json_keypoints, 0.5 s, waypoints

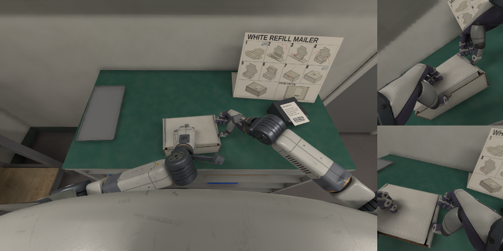R 451 -129 888, -3 50 -86, 100 -1 -4, 50, tips 15 14 124, 21 79 126, 4 79 125, -13 80 121, -27 82 109. L 384 -9 895, 23 -9 -97, -97 -4 -23, 47, tips 15 -19 124, 21 -78 125, 4 -83 125, -12 -80 122, -27 -79 109. Base. Head 0 60. Camera 115 0 1485, 50 0 -86, 0 -100 0
{"right": {"points": [454.5, -189.9, 991.9, 415.9, -129.1, 889.7, 486.0, -129.7, 887.0], "thumb": [14.9, 13.9, 124.1], "index": [21.0, 79.3, 125.5], "middle": [3.9, 78.9, 125.5], "ring": [-12.7, 79.8, 121.3], "little": [-27.4, 82.0, 109.3]}, "left": {"points": [355.3, 1.7, 1011.4, 351.0, -10.4, 887.5, 416.0, -7.9, 903.0], "thumb": [14.8, -19.0, 124.4], "index": [21.3, -78.3, 125.5], "middle": [3.8, -83.2, 125.3], "ring": [-12.4, -79.5, 121.7], "little": [-27.5, -78.5, 109.0]}, "base": [0.0, 0.0, 0.000], "head": [0.001, 1.046]}

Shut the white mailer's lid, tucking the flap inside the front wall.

{"right": {"points": [452.3, -188.8, 983.5, 414.5, -128.6, 880.6, 484.5, -129.3, 878.3], "thumb": [7.2, 13.9, 124.1], "index": [20.9, 78.7, 125.5], "middle": [3.9, 79.1, 125.5], "ring": [-12.8, 79.6, 121.3], "little": [-27.5, 82.0, 109.3]}, "left": {"points": [352.2, -1.7, 995.8, 339.7, -10.8, 871.9, 407.4, -7.9, 884.0], "thumb": [14.7, -14.2, 124.3], "index": [21.3, -78.9, 125.6], "middle": [3.8, -76.8, 125.3], "ring": [-12.4, -79.2, 121.7], "little": [-27.5, -82.1, 109.0]}, "base": [0.0, -0.1, 0.000]}
